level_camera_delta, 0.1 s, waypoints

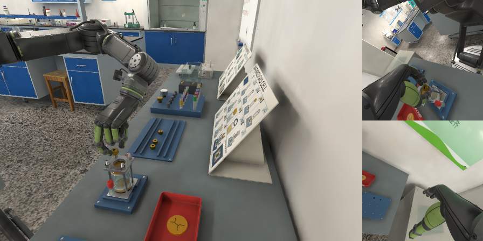R -298 43 43, 0 100 0, 90 0 -44, 96, tips 15 -12 123, 21 106 124, 4 106 125, -13 107 122, -28 104 102. L -172 328 452, 2 99 -13, 67 8 74, 25, tips 15 -27 124, 24 -67 125, 6 -67 126, -10 -40 66, -21 -39 59. Base. Camera 467, 1 48 88, 100 -1 0

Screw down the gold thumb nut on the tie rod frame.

R500501499 L499500501500450500501t500500500i501499501m500500500r500499500l501500499 B500500500
